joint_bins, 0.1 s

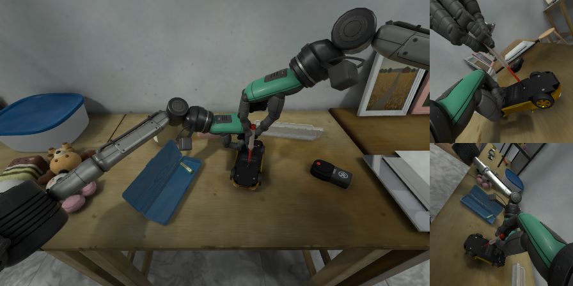R joints 113 45 -86 96 114 -60 -29, 553 -47 164, 1 7 -100, 22 97 7, 0, tips 14 39 123, 24 56 125, 6 51 124, -10 43 56, -22 41 51. L joints 74 25 -57 74 110 -54 -62, 613 -49 51, 7 -48 -87, -8 87 -49, 0, tips 21 -44 80, 17 -50 125, 6 -43 74, -10 -40 66, -23 -39 60. Torso joints 122. Base. Head 5 25. Camera 220 7 419, 74 7 -66, 8 -100 -2

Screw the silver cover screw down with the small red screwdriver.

128 128 128 128 128 128 128 0 128 128 128 128 128 128 128 128 128 128 128 128 128 128 128 128 128 128 128 128 128 128 0 128 128 128 128 128 128 128 128 128 128 128 128 128 128 128 128 128 128 128 128 128
